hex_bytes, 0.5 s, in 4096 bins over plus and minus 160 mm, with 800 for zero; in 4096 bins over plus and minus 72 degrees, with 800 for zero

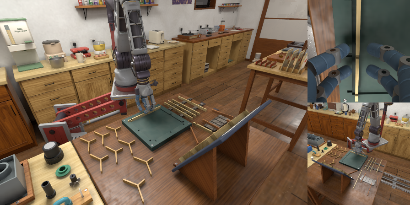R -54 477 754, 4 100 -2, 67 -4 -74, 23, tips 19 -20 147, 18 19 147, -18 19 147, -18 -19 147. Base. Camera 1335, -1 50 86, 100 2 0

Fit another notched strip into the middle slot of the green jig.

CEC9A97AB8148064A6D7B80080080080080080080080080080080C7FC800800800
